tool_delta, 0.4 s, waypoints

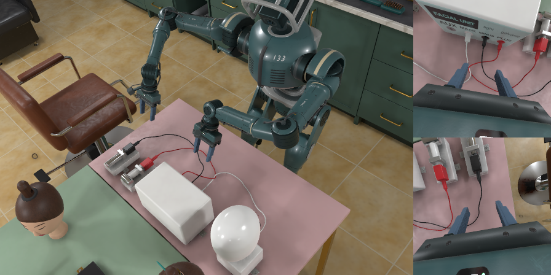R -385 1208 1225, -23 94 -23, -71 0 70, 60. L -137 1207 978, -30 91 -28, -71 -1 71, 60. Base. Camera 1372, -7 75 66, 100 10 0

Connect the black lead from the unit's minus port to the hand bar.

done
